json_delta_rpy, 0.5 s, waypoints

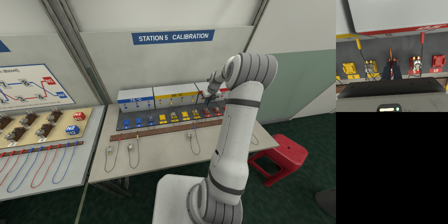R 649 -75 77, 8 2 -100, 26 -96 0, 6. Base. Head 5 46. Camera 4 157 637, 69 6 -72, 9 -100 0

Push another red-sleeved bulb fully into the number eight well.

{"arm": {"position": {"x": 21.9, "y": 5.4, "z": -6.6}, "rotation": {"roll": 0.0, "pitch": -0.4, "yaw": 0.0}, "grip": 0.00}, "base": {"forward": 0.1, "left": 0.0, "turn_left": 0.0}, "head": {"pan": -0.6, "tilt": -0.2}}
